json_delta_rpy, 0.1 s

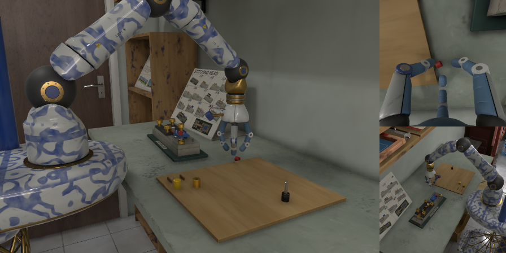R 582 3 43, -1 0 -100, 60 80 -1, 39, tips 0 -27 147, 24 14 147, -24 14 146. Base. Camera 39 -784 351, 42 87 -24, 90 -44 -1

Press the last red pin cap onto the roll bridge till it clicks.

{"arm": {"position": {"x": 0.3, "y": -0.4, "z": -1.9}, "grip": 0.12, "thumb": {"thumb_x": 0.0, "thumb_y": 3.6, "thumb_z": 0.0}, "index": {"index_x": -2.5, "index_y": -1.5, "index_z": 0.0}, "middle": {"middle_x": 2.7, "middle_y": -1.6, "middle_z": -0.4}}}
